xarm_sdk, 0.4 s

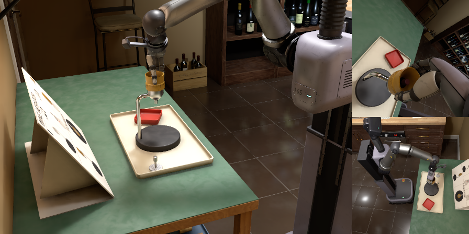R 482 -277 228, 6 12 -99, -45 -89 -13, 51, tips 11 7 106, 19 71 105, 3 71 105, -10 66 102. Base. Camera 978 755 666, -43 -78 -45, -87 49 -3
arm.set_servo_cartesian([482.3, -276.7, 227.9, -172.4, 0.2, -26.7])
arm.set_gripper_position(540)
arm.move_thumb(10.9, 7.1, 105.7)
arm.move_index(18.6, 70.8, 105.2)
arm.move_middle(3.4, 71.2, 104.9)
arm.move_ring(-10.4, 66.5, 102.2)
base.move(0.0, 0.0, 0.0)

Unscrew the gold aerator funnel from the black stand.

arm.set_servo_cartesian([481.6, -273.7, 228.3, -172.0, 0.0, 37.1])
arm.set_gripper_position(383)
arm.move_thumb(11.4, 40.8, 99.1)
arm.move_index(17.2, 46.1, 100.4)
arm.move_middle(4.0, 56.9, 102.0)
arm.move_ring(-10.4, 66.2, 102.2)
base.move(-0.1, 0.1, 0.0)
